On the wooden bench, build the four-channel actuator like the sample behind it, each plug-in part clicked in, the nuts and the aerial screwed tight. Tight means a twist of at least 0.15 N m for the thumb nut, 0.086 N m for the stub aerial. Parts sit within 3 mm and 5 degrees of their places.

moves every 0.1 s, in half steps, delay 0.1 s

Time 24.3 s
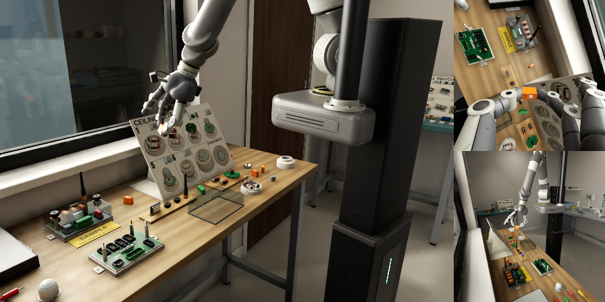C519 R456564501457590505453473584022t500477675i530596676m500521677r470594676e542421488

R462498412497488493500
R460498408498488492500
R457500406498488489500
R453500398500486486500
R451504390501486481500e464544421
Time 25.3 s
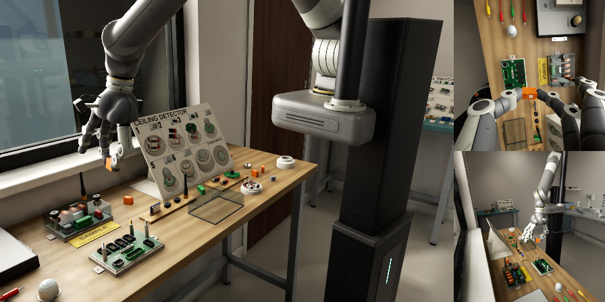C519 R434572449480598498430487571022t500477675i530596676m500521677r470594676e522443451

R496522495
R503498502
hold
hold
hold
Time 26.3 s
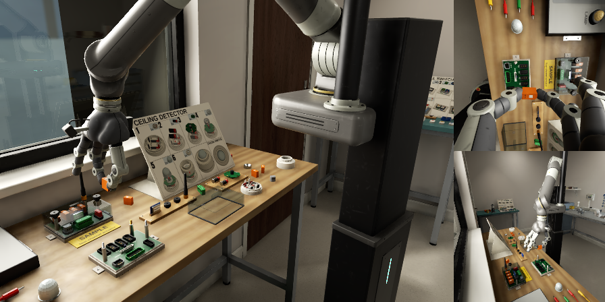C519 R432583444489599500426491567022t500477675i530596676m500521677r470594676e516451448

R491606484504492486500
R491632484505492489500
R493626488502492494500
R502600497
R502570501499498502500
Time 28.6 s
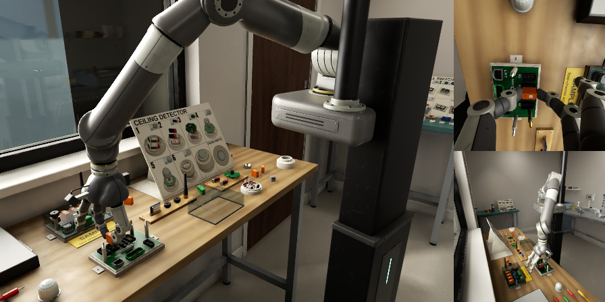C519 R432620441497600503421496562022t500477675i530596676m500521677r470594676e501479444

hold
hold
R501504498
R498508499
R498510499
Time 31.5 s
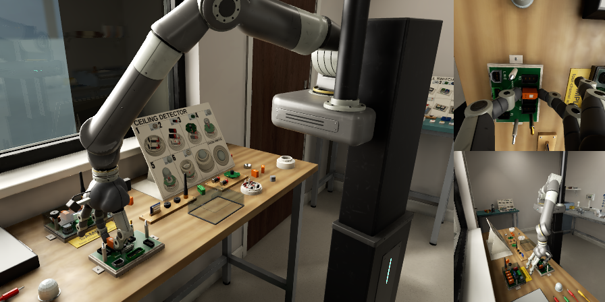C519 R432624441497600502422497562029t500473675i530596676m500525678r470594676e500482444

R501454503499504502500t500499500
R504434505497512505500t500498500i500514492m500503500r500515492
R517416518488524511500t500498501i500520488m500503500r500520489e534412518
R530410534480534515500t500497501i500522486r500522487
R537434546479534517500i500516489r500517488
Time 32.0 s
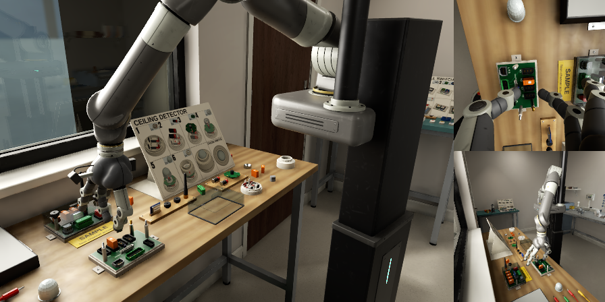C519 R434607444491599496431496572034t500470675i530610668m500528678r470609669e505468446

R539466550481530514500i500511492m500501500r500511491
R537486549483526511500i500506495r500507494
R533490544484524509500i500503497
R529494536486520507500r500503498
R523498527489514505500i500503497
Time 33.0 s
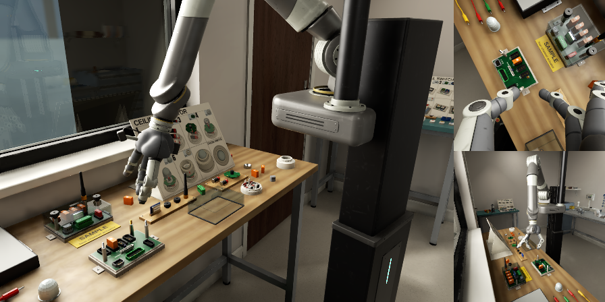C519 R449599462470594481465507593037t500469676i530622660m500529678r470625657e509445490

R520498528491516503500
R530498537489524502500e517516608
R538498547486532500500i500503497e526514602
R542500552484534499500e531512593
R551500563487544491500e537502571
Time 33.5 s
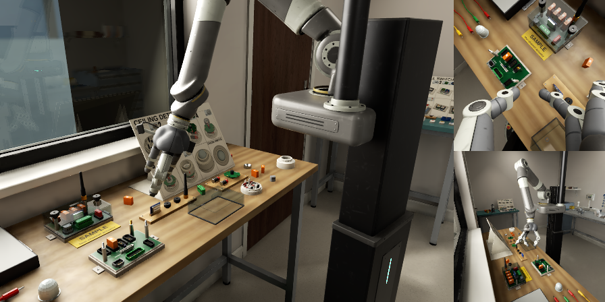C519 R457599473464591479486517598037t500469676i530620661m500529678r470625657e512449520

R563500576489556483500i500503497e541486547
R568500582491562477500e538468508
R566500581495562472500i500503497e526454465
R546500560498546477500i500503497
R524500533500526486500i500503497
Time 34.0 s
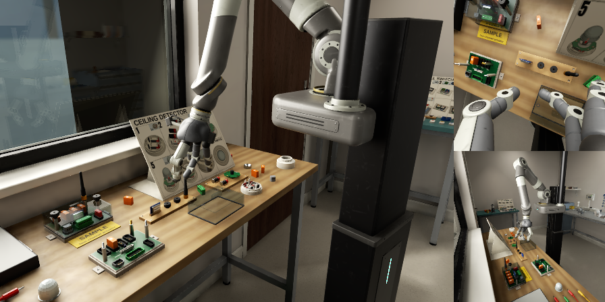C519 R473599493472595489541522589037t500469676i530618663m500529678r470625657e522444529

R515502520501516491500i500503497
R512500518502514494500
R517500518500514493500
R515500517500514493500
R515502517500514493500
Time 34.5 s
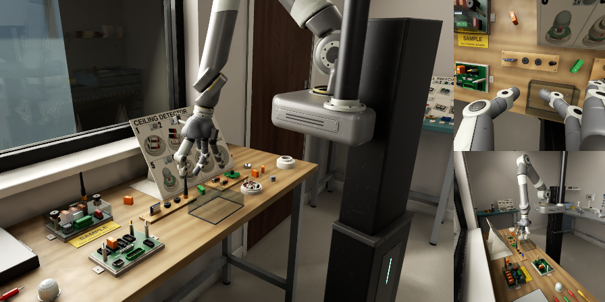C519 R478599499478597493556519580037t500469676i530616665m500529678r470625657e523439520

R518504517500514493500e487490433
R517500518500516493500i500506495e485488415
R521498526500524493500e486492409
R529500539501532491500e487496422
R535500545501536488500i500505496e488502439
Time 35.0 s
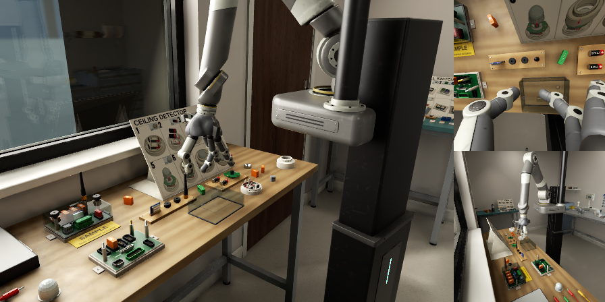C519 R483599506484599496572515568037t500469676i530618663m500529678r470625657e520436502

R539500553499540487500i500505496
R551500568499554487500i500505496
R564502581497564486500i500504496
R571502588495568489500
R572502589492568494500
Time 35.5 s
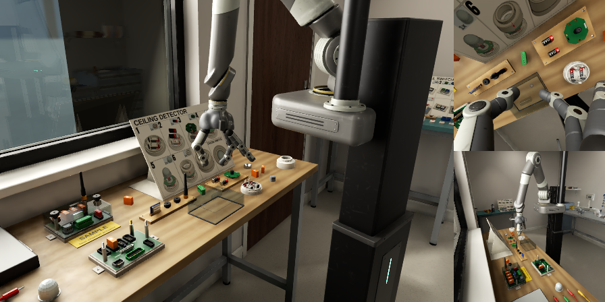C519 R497599524494600499597506525037t500469676i530623659m500529678r470625657e518437494

R572500589489566498500
R572500589487564498500
R571500591484562502500
R573502592483558503500
R576502594484554502500
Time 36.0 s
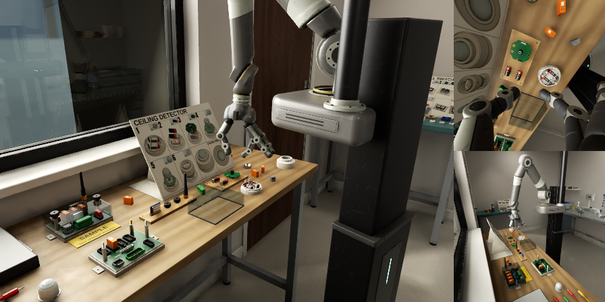C519 R517599548491599490593505463037t500469676i530624657m500529678r470625657e520439514

R575514593484552502500e510538589
R567542583486548500500
R552568566489542498500
R529578539493532496500
R512568515498520496500
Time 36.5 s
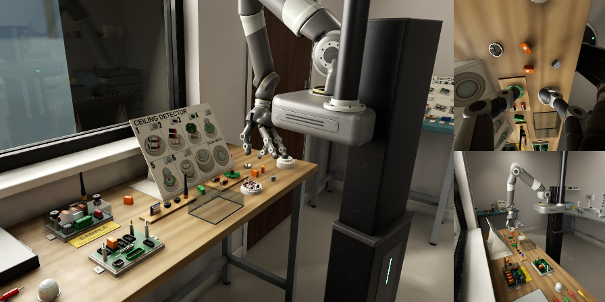C519 R534610570485597482567497426037t500469676i530624657m500529678r470625657e522452541

R502544501
R500520500
R500506500
R500502500
hold
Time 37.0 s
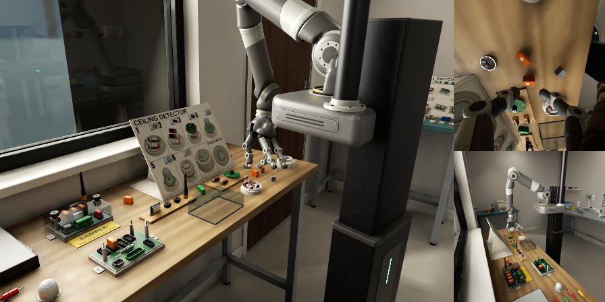C519 R535618571485597483562496422037t500469676i530624657m500529678r470625657e521462548

hold
R500514500500498500500
R500530500500496500500
R500534500500496500500
R499530502500496500500
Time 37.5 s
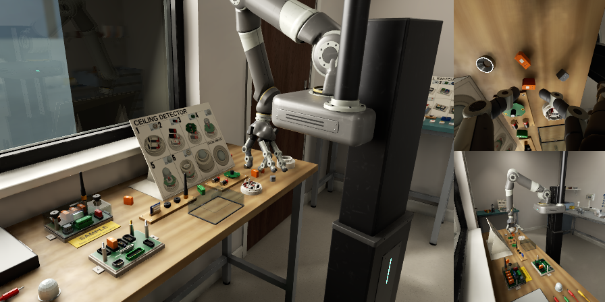C519 R534623571486597482564496423037t500469676i530624657m500529678r470625657e520464550

R500522500
R500516500t500504500m500496500
R500508500t500505500
R500504500m500496500
Rt500505500m500496500
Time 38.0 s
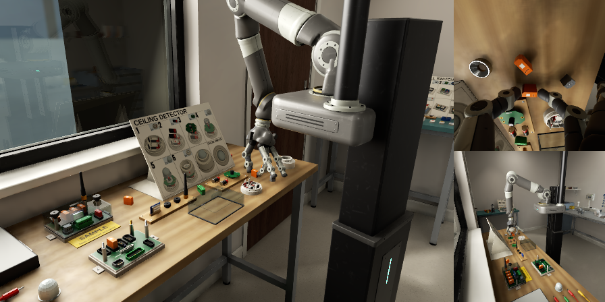C519 R534627571486597482565495424031t500472676i530624657m500526678r470625657e520469552

Rt500505500m500496500
Rm500496500
R500500500t500505498i500499501m500491497r500499501
Rt500518492i500495505m500471487r500496503
Rt500530485i500493506m500455474r500493506
Rt500533483i500493506m500451471r500492507
Ri500492506r500492506
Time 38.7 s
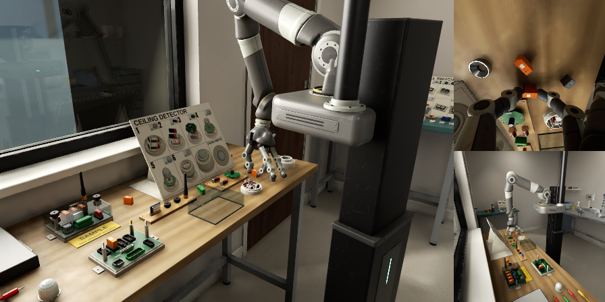C519 R534627571486597482565496424022t500477675i530621660m500522677r470621660e520470552

Ri500492506r500492506
Rt500531485i500492506r500492506
R500498500i500492505r500492505
R500488500i500492505r500492505
R498470496i500493504r500496502
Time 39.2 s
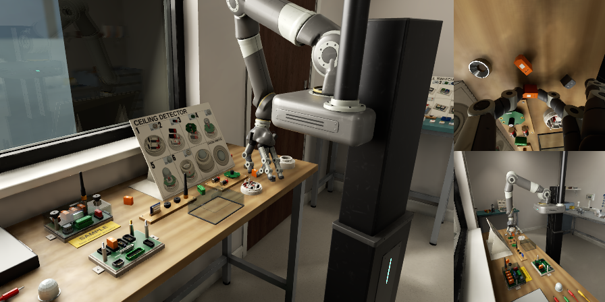C519 R534627571486597482565496424022t500478674i530610669m500523677r470610669e520469552

R490438486503498499500i500493504r500495503
R478410471506498499500
R460406449508498496500i500495502r500495503
R444418429510498492500
R437440422509496489500i500497501
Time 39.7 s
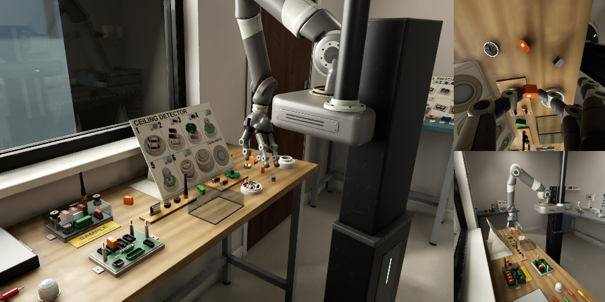C519 R530610565487598486566498425022t500478674i530600674m500523677r470602674e520452537

R435456421509496489500i500496502r500499500
R437468422509496489500
R439476423510496492500
R439482423509496494500r500498501
R435484418508496496500
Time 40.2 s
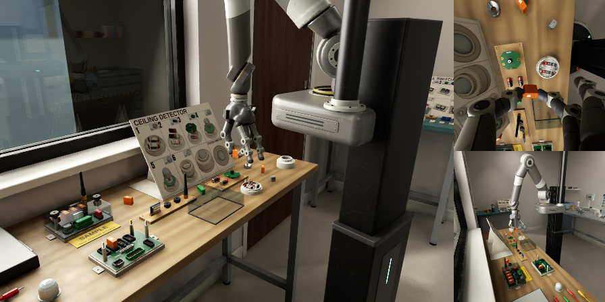C519 R514598546496600495568499427022t500478674i530595676m500523677r470599675e518439506

R429486409507496500500
R423490403505494503500
R423492403502494504500
R433496414501496513500
R442498428503496524500
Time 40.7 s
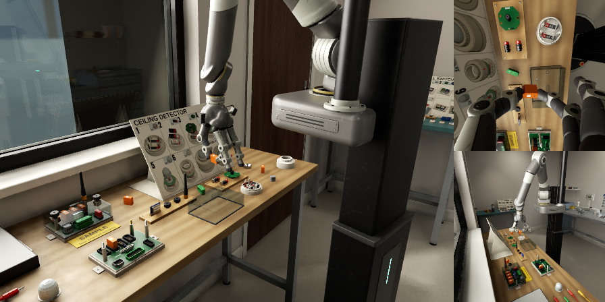C519 R493594519496600502572504430022t500478674i530594677m500523677r470597676e518437479

R457498442502496523500
R465498452499496516500
R463500451497498512500
R456500447497498512500e498502489
R448500434493494514500e492512458
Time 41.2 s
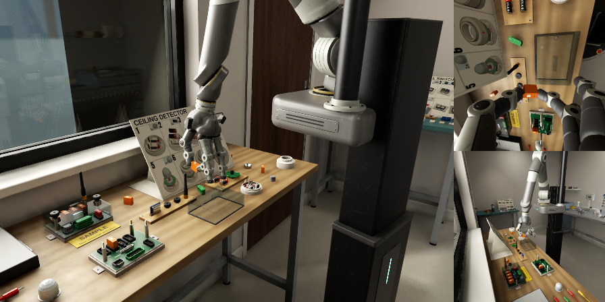C519 R480594502480598502572516432022t500478674i530594677m500523677r470597676e522433483

R437502422489494517500e487518451
R428506413485494512500e480520469
R425510411483492508500e474522492
R436510423484494502500e474522514
R451508441489496498500e478520507
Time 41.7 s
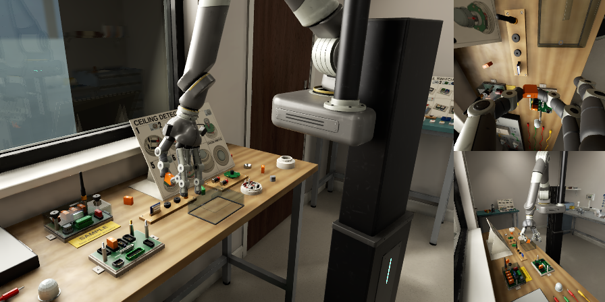C519 R462596480470595491574517435022t500478674i530594677m500523677r470597676e518438475

R457508452492496494500e480522487
R459510451491496492500e480528458
R455514446493496488500e482542426
R451520443494496487500e481556406
R451526441496496485500e479564413
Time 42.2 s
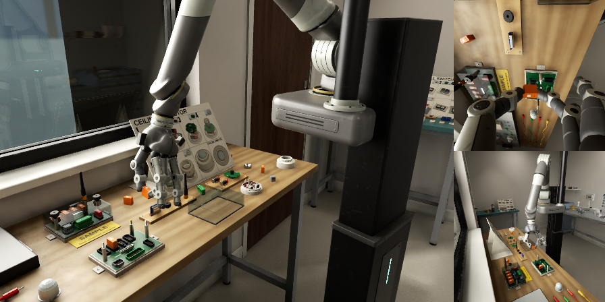C519 R449599464477596482577506437022t500478674i530594677m500523677r470597676e512446466

R447544436497496486500
R444564436499496487500
R461570454500498493500
R482564476
R497542493
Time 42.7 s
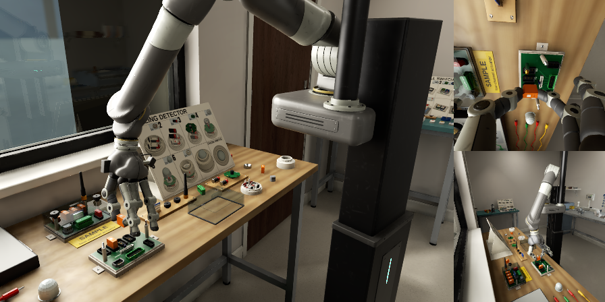C519 R436613448491597480580495440022t500478674i530594677m500523677r470597676e503468450

R499522502
R499508502
R502504501
R502500501
hold
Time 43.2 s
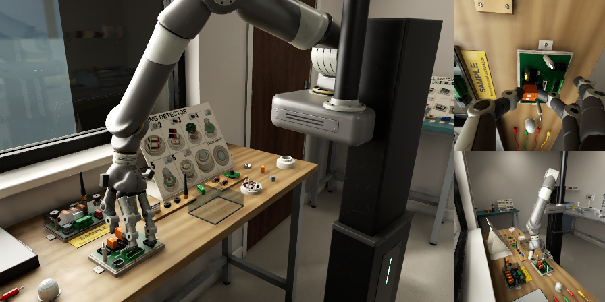C519 R436619447490597479580496440022t500478674i530594677m500523677r470597676e501473450

hold
hold
R500508500499498497500
R497516501498498496500
R496518502
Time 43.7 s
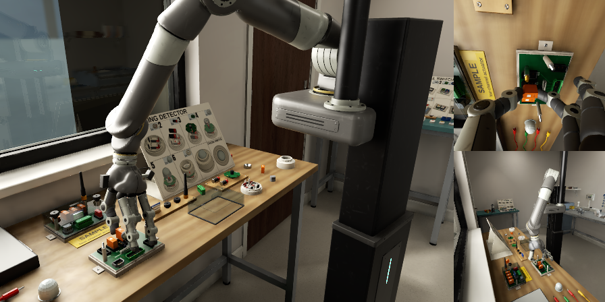C519 R436621447491597479580495440022t500478674i530594677m500523677r470597676e500474450

R498512499
R502514501
R502518501
R502522501
R502526501
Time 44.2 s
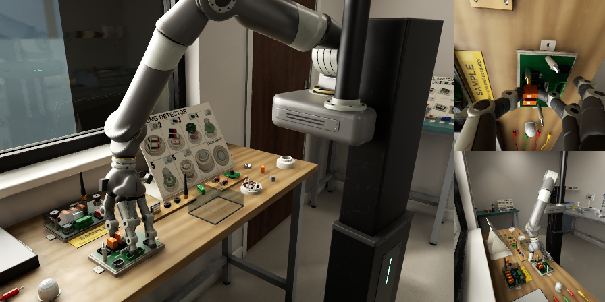C519 R435623447491597478580494440021t500478674i530594677m500523677r470597676e499476451

R503526502
R503528502
R502524501
hold
R502516501
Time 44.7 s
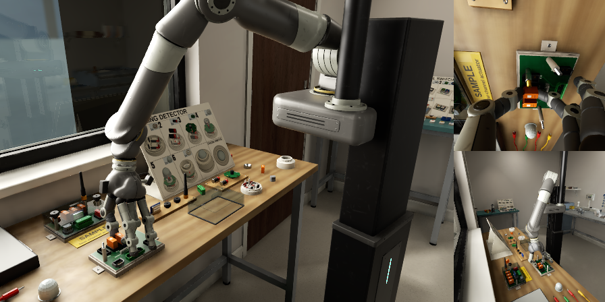C519 R435624447491597478580494440021t500478674i530594677m500523676r470597676e498477451

R502508501
R502502501
R502498501
hold
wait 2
R502500501500502500500t500517494m500473489r500499500
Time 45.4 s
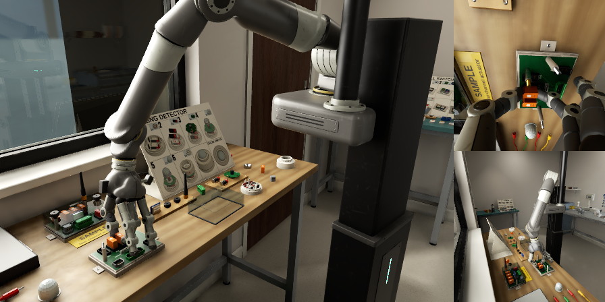C519 R435624447491597478580494440021t500478674i530594677m500523677r470597676e499477451

Rt500501500m500499500r500499500
Rt500499500m500501500r500501500
Rt500498500m500502500r500501500
Rt500497500m500502500
Rt500498499
R500492500m500502500
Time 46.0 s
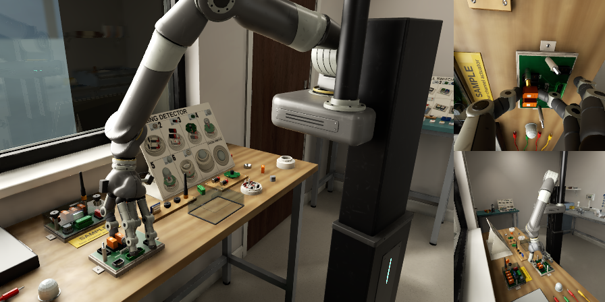C519 R435624447491597478579494440026t500475675i530594677m500525677r470598676e499477451

R500480500t500498499m500503500
R500458500500506500500t500499500
R502436501499518502500t500499500i500502499r500501499
R501414503499540509500t500497501i500516491r500514492
R501404510499558516500i500517491m500501501r500516490
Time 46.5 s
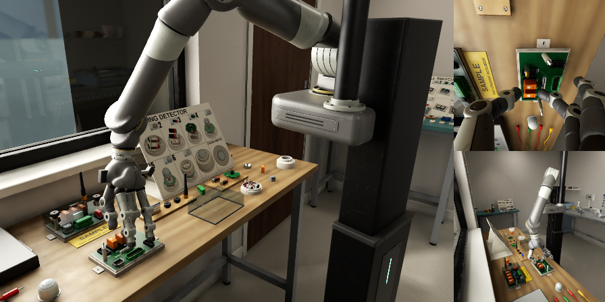C519 R435615447489597479575494435031t500473674i530595677m500527677r470598676e502470450

R501410520494566523500t500496502i500517490m500502501r500516490
R499426533491566525500t500497501i500516489r500513490
R495460543491554518500i500513490r500512491
R494488542491540511500i500510492r500509493
R494502537490532508500e495494526
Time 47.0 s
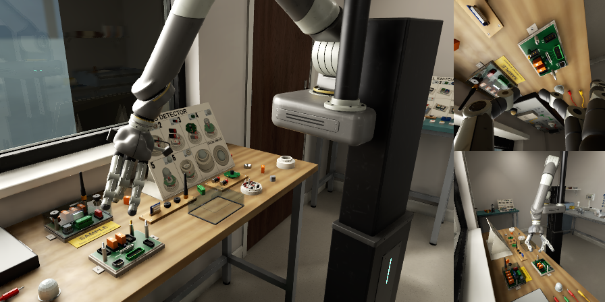C519 R434594454461591487528498404037t500469676i530620661m500529678r470619662e515448455

R495502535490532508500r500502498
R494500549487540506500
R487498566479558503500r500502498
R483500583471572500500r500503497
R483500590467576499500
